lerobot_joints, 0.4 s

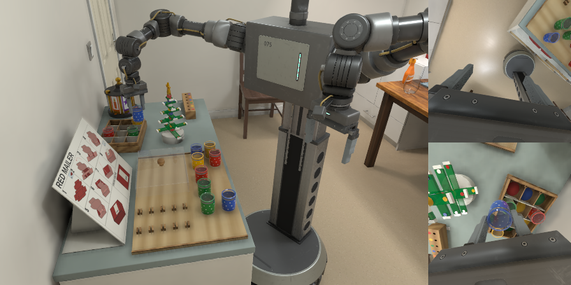R joints 112 71 -124 96 -75 5 32, 435 -558 183, 0 1 -100, 99 -14 0, 49. L joints 140 50 -126 128 -76 27 150, 408 351 359, 0 0 -100, -19 -98 0, 110. Torso joints 841. Base. Camera 1099 647 801, -59 -62 -52, -72 70 -1
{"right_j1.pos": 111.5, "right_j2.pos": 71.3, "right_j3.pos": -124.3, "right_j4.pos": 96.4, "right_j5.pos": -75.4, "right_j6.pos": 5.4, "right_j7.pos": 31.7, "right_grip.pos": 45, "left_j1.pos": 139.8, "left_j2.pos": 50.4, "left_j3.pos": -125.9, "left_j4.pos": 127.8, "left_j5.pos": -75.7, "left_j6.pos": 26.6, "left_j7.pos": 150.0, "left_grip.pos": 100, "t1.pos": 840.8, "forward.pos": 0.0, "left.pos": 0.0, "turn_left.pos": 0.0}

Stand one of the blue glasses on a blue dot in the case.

{"right_j1.pos": 109.7, "right_j2.pos": 75.0, "right_j3.pos": -127.2, "right_j4.pos": 85.1, "right_j5.pos": -71.9, "right_j6.pos": 6.4, "right_j7.pos": 20.5, "right_grip.pos": 39, "left_j1.pos": 139.5, "left_j2.pos": 50.4, "left_j3.pos": -126.0, "left_j4.pos": 127.8, "left_j5.pos": -75.5, "left_j6.pos": 26.3, "left_j7.pos": 149.9, "left_grip.pos": 100, "t1.pos": 842.9, "forward.pos": -0.1, "left.pos": 0.0, "turn_left.pos": 0.0}
